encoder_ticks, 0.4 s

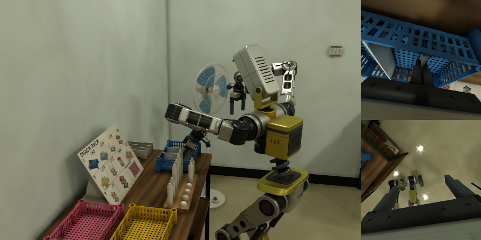R joints -21 133 29 113 -53 77 -143, 378 -278 244, 0 0 -100, 0 -100 0, 110. L joints 107 28 -124 119 -117 77 -53, 442 154 66, 44 26 -86, -51 86 0, 3. Torso joints 326. Base. Camera -749 1470 867, 64 -70 -32, -74 -67 -1
1808,3557,2373,3330,1448,2919,418,110,3262,2370,637,3399,719,2922,1440,3,326,0,0,2048

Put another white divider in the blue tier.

1808,3557,2373,3330,1448,2919,418,110,3263,2371,638,3399,720,2922,1439,27,326,0,0,2048
